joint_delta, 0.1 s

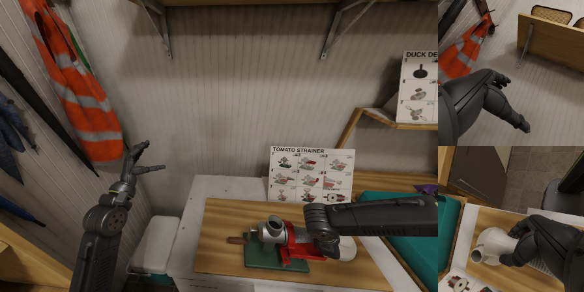R joints 111 52 -144 126 63 -81 -75, 405 -356 165, 60 -64 -49, -64 0 -77, 37, tips 11 13 104, 17 62 105, 3 61 105, -11 59 102, -23 57 92. L joints -1 14 13 133 35 -25 50, 508 244 400, 77 -63 0, -53 -64 -55, 81, tips 13 10 103, 18 -89 104, 3 -90 105, -11 -90 102, -24 -88 86. Torso joints 843. Base. Camera 142 7 683, 84 6 -54, 7 -100 0

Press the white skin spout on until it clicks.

R500502499498500501498503t500499500i500502500m500502500r500502500l500503500 L500500500500499500500500t500500500
